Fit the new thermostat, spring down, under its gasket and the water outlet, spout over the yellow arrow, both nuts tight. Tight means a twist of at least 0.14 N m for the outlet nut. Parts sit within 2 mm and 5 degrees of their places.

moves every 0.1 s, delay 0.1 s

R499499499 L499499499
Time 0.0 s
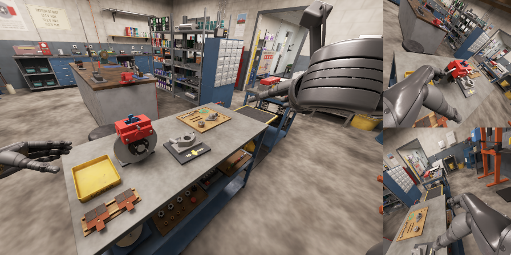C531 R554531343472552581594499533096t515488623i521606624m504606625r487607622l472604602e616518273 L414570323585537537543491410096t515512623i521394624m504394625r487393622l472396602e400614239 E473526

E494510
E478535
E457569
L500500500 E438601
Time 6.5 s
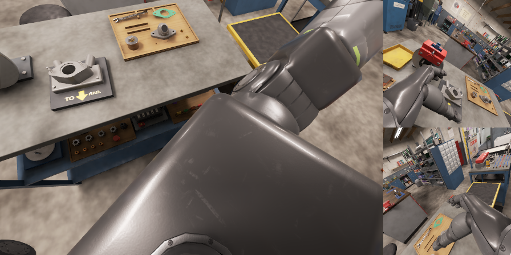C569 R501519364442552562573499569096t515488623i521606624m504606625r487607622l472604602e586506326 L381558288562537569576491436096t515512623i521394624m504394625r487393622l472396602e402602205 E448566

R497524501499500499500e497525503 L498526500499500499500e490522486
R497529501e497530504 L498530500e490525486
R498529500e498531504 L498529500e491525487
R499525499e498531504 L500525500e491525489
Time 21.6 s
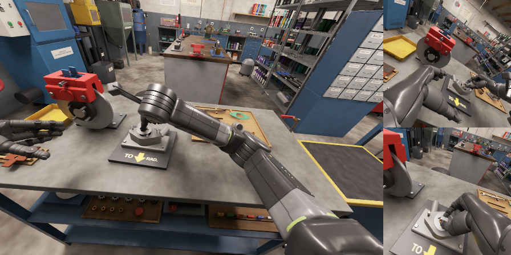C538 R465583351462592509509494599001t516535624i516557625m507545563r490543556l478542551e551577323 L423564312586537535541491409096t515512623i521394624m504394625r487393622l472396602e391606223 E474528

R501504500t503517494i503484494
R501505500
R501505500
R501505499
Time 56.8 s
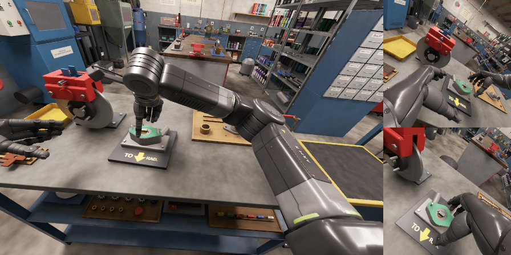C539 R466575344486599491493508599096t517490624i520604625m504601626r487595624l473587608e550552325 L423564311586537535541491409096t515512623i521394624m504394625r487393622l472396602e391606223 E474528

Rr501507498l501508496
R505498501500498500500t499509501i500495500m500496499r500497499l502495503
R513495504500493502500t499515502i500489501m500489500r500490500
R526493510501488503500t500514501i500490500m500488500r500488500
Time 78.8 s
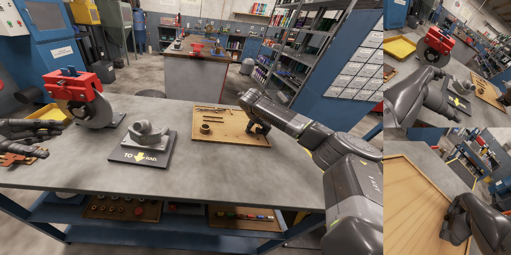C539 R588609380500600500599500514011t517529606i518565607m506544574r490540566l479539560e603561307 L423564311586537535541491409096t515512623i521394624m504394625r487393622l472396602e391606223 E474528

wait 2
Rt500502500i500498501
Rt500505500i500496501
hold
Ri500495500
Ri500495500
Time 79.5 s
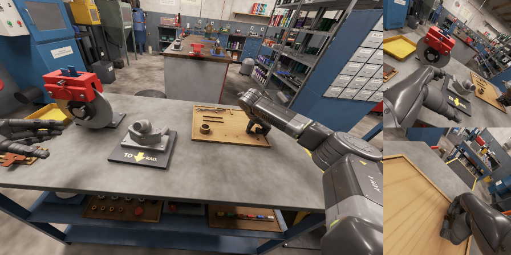C539 R588609380500600501599500514006t517532606i518563608m506543574r490540566l479539560e603562308 L423564311586537535541491409096t515512623i521394624m504394625r487393622l472396602e391606223 E474528

Rt500501500
Ri500500501
Rt500500499i500499499m500500499r500500499l500500499
Rt501501498i501497498m500500497r500500497l501500497
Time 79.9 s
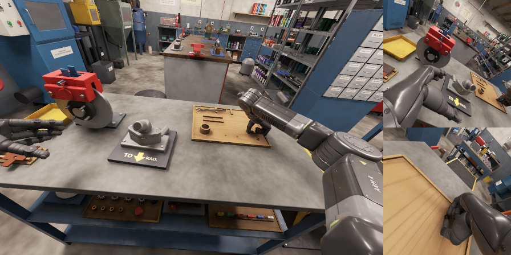C539 R588609380500600501599500514003t517534606i518560608m506543574r490540566l479539560e603562308 L423564311586537535541491409096t515512623i521394624m504394625r487393622l472396602e391606223 E474528

hold
Rt500503499m500500497r500500497
Ri500497500m500500497r500500497l501500497
Rm500500497r500500497
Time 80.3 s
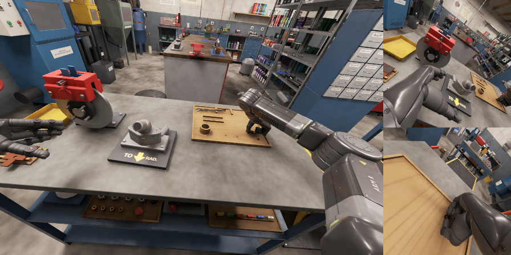C539 R588609380500600500599500514002t518534605i519559606m506543571r490540563l479539557e603562307 L423564311586537535541491409096t515512623i521394624m504394625r487393622l472396602e391606223 E474528

Rm500500497r500500497
R500496499m500500497r500500497l500501498
R500492498t501503499m500500497r500501498
R500486499
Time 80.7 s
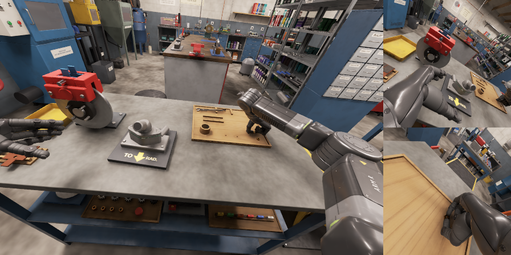C539 R588609380500600500599500514002t517534606i518558607m506544567r491540560l479539554e603561307 L423564311586537535541491409096t515512623i521394624m504394625r487393622l472396602e391606223 E474528

R500482499i501496499m500501498r499501499l500501499
R499481499
R499483499
R499487499t500504498r500501499
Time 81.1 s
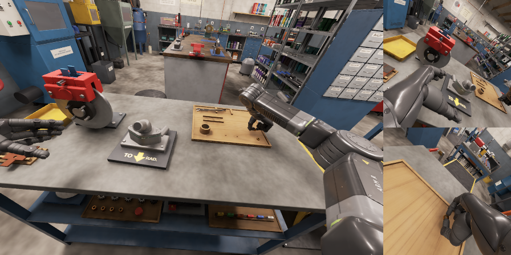C539 R588603380500600500599500514002t518534606i519558608m506544565r490541558l479541553e603560307 L423564311586537535541491409096t515512623i521394624m504394625r487393622l472396602e391606223 E474528

hold
hold
hold
hold
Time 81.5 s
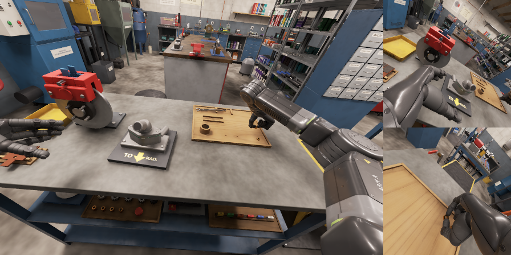C539 R588600380500600500599500514002t518534606i519558608m506545564r490542558l479541553e602559308 L423564311586537535541491409096t515512623i521394624m504394625r487393622l472396602e391606223 E474528

hold
R485496496499494500500
R469493492499489499500
R455488490499484499500
R450484488499482499500
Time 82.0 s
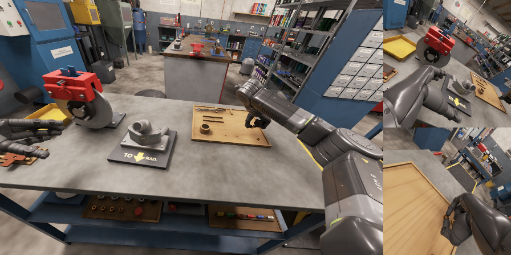C539 R580599378501600500597500523002t518534606i519558608m506545564r490542558l479541553e602559308 L423564311586537535541491409096t515512623i521394624m504394625r487393622l472396602e391606223 E474528

R447481488498480500500e486492510
R446478488498480500500e484486511
R447476488498481499500e481482512
R448476488498481499500e479482512
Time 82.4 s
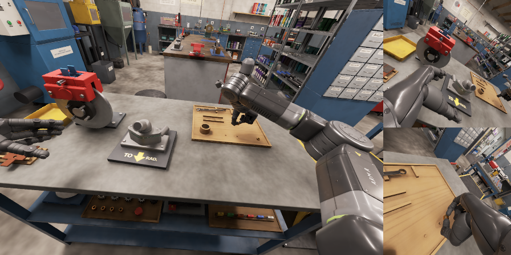C539 R560591374502600498588500548002t518534606i519558608m506545564r490542558l479541553e597556312 L423564311586537535541491409096t515512623i521394624m504394625r487393622l472396602e391606223 E474528

R449476488498481499500e478482511
R449475488499481500500e477479510
R448474488499480500500e476471508
R449475488499480499500e474465506
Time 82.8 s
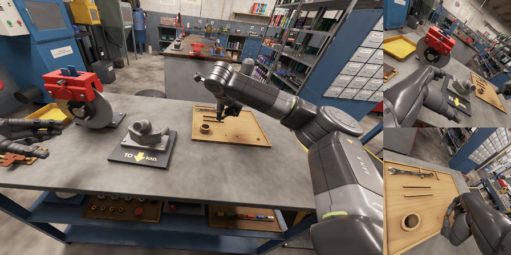C539 R539582370504600497572500569002t518534606i519558608m506544564r490542558l479541553e589549316 L423564311586537535541491409096t515512623i521394624m504394625r487393622l472396602e391606223 E474528

R449475488499481499500e471461504
R449476488499481499500e471462502
R449476488499481499500e469466500
R450477488499480499500e469476501
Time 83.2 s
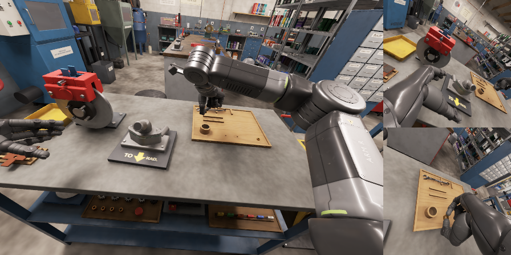C538 R517572366507600496549500587002t518534606i519558608m506545564r490542558l479541553e575532318 L423564311586537535541491409096t515512623i521394624m504394625r487393622l472396602e391606223 E474528

R450478488499480499500e468484502
R450481489499480499500t501503499i500496497r500501499e468489502
R451482489500480499500e467489501
R452483489500480499500e469491500
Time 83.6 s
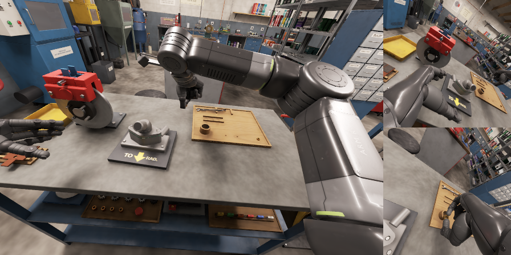C539 R499565362510599497527500596002t518534606i518558608m506544564r490542557l479541553e566526319 L423564311586537535541491409096t515512623i521394624m504394625r487393622l472396602e391606223 E474528

R452485488500480499500e468494500
R454489488500481499500e468495499
R454494488500481499500e469496498
R456497489500481499500
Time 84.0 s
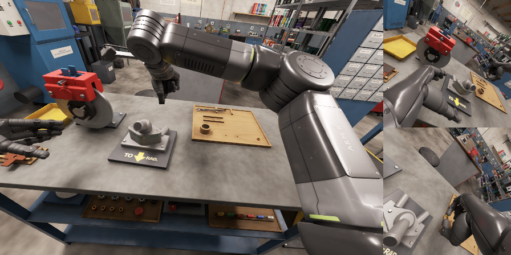C539 R478560358513599500497501600002t518533607i519557607m506544564r490542557l479541553e551523318 L423564311586537535541491409096t515512623i521394624m504394625r487393622l472396602e391606223 E474528

R457502489501480499500
R459509490501480499500
R463521491501481499500
R467532492501483499500
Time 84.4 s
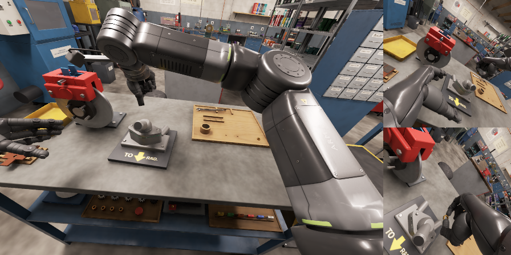C539 R463563355515599504473500596002t518533607i519557607m506544564r490542557l479541553e543524318 L423563311586537535541491409096t515512623i521394624m504394625r487393622l472396602e391606223 E474528

R476540493500489500500
R485541495
R493536497
R498528499
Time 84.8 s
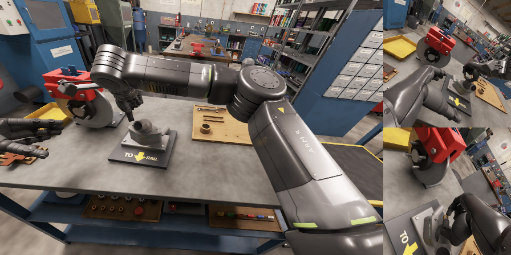C539 R454580352515599506461501592002t518533607i519557607m506544564r490542557l479541553e536533320 L423564311586537535541491409096t515512623i521394624m504394625r487393622l472396602e391606223 E474528

R501516500
hold
Rt500505498i501497499
hold
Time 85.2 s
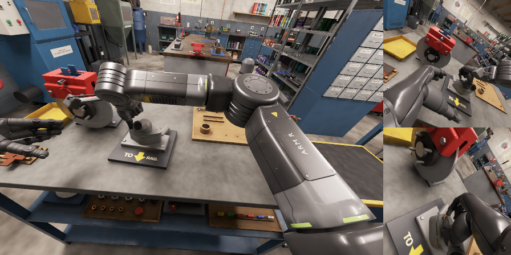C539 R454584352515599506461500592002t518534607i519557607m506544564r490542557l479541553e536536321 L423563311586537535541491409096t515512623i521394624m504394625r487393622l472396602e391606223 E474528

hold
hold
hold
R502499500
hold
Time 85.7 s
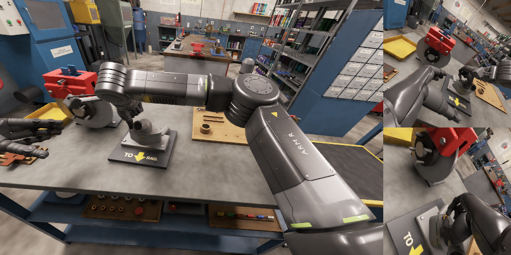C539 R454584352515599506461500592002t518534607i519558607m506544564r490542557l479541553e536536321 L423564311586537535541491409096t515512623i521394624m504394625r487393622l472396602e391606223 E474528

hold
hold
R503501501501500500500
R505502502
R505502501501500499500
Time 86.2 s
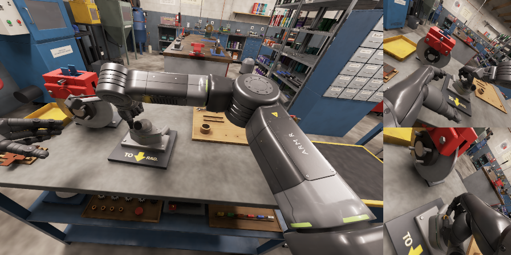C539 R454584353515599506461500592002t518534607i519558607m506544564r490542557l479541553e537536321 L423564311586537535541491409096t515512623i521394624m504394625r487393622l472396602e391606223 E474528

hold
hold
R501499500t500503498i500498499
Rt500502499m500500501r500500501
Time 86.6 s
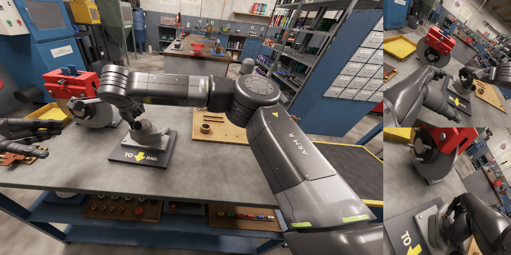C539 R455585353516599507461500592002t518534607i519558607m506544564r490542557l479541553e537536321 L423564311586537535541491409096t515512623i521394624m504394625r487393622l472396602e391606223 E474528

Rm500500502r500499502l500500501
R500500500499501501500i500499500m500499503
R500501500r500499502l500499502
R500502500
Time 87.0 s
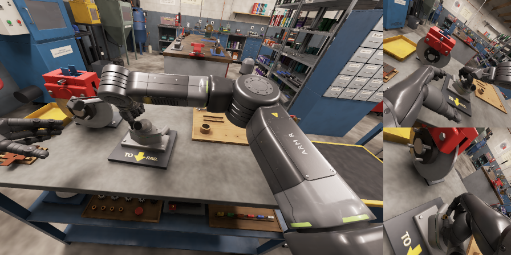C539 R455585353515599506462500592001t518534606i519557608m506544567r490541559l478541554e537537321 L423564311586537535541491409096t515512623i521394624m504394625r487393622l472396602e391606223 E474528

Rt500502499i500498499m500500501
R501501500
R501501500t500503499
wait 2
R501499500t500501500i500499500
Rt501500500i500499500
Rt500499500i500501500
Rt500498500i500502500
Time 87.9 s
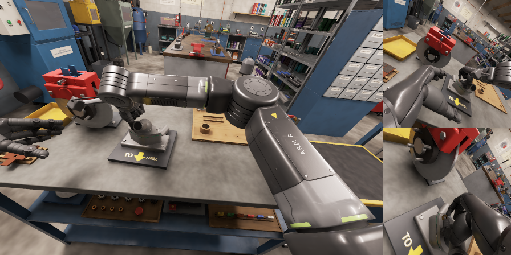C539 R454586353515599506462500592002t517534606i519557607m506543568r490541560l478540555e537537321 L423564311586537535541491409096t515512623i521394624m504394625r487393622l472396602e391606223 E474528

Rt500497501i500503500
Rt500496501i499504500
Rt500495500i499506500m500500502r500500502l500500502
Rt500497499i499505500m500499503r500500503
Rt500499499m500499504r500501503l500500503
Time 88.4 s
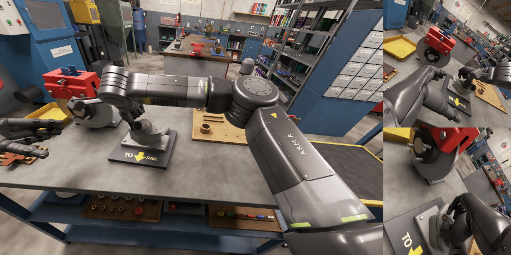C539 R454586353515599506462500592009t517529607i518562607m506544568r490541560l478540555e537537321 L423563311586537535541491409096t515512623i521394624m504394625r487393622l472396602e391606223 E474528

Ri500502500m500500504r500500502
R502490499m500501503r500500502
R502473499500502501500m500501502l501500501
R504456499500504501500r500500502
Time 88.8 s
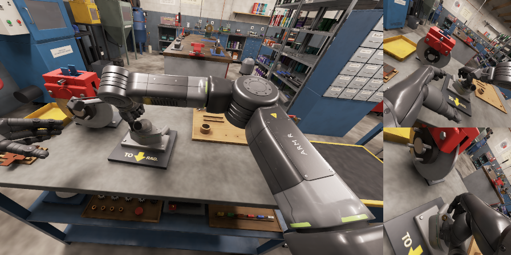C539 R455585353515599506462500592011t517528606i518566608m506543573r490541564l478540558e537536321 L423563311586537535541491409096t515512623i521394624m504394625r487393622l472396602e391606223 E474528

R506445499500505501500r500499501
R510441500500506501500r500499501l500499501e500471490
R515440502500508501500
R522441502500510501500
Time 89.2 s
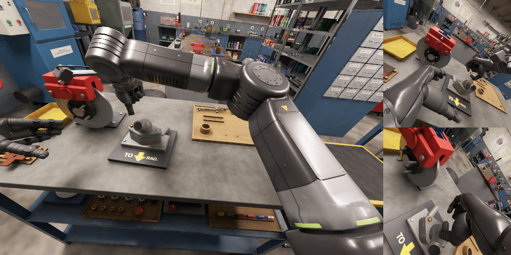C539 R456566353514599505468500595012t517528606i518566608m506544574r490540565l479540559e537528319 L423564311586537535541491409096t515512623i521394624m504394625r487393622l472396602e391606223 E474528

R528446503499511501500
R536451504499512501500
R545458506500514502500e524480493
R552468506500515502500
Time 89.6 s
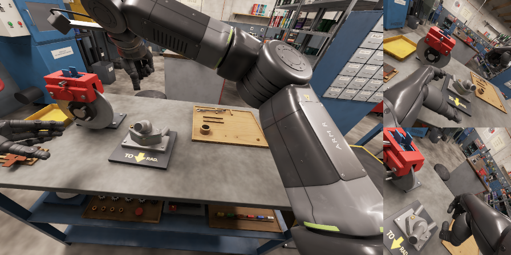C538 R466545355513599502482500598012t517528606i518566608m506544574r490540566l479539559e540519316 L423564312586537535541491409096t515512623i521394624m504394625r487393622l472396602e392606223 E474528

R557479506500516502500
R559489507500516502500e541491496
R561498507500516502500e546489492
R561506507500516501500e546493491
